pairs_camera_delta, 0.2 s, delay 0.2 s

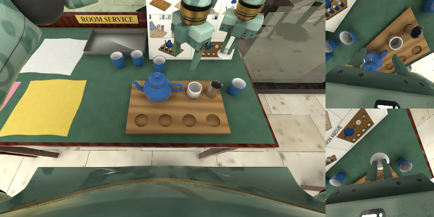R 249 -230 480, 1 45 89, 91 36 -19, 17. L 74 -167 410, -1 45 89, 59 73 -36, 75. Base. Head 0 63. Camera 1271, 0 -45 -89

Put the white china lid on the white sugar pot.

R: position x=-35 y=+35 z=-30 rotation rx=-0.3 ry=-0.8 rz=-1.8 grip=-5 | L: position x=-61 y=-52 z=+11 rotation rx=-0.1 ry=-3.8 rz=-6.4 | base forward=+0 left=+0 turn_left=+0.0 | head pan=+0.1 tilt=+0.0
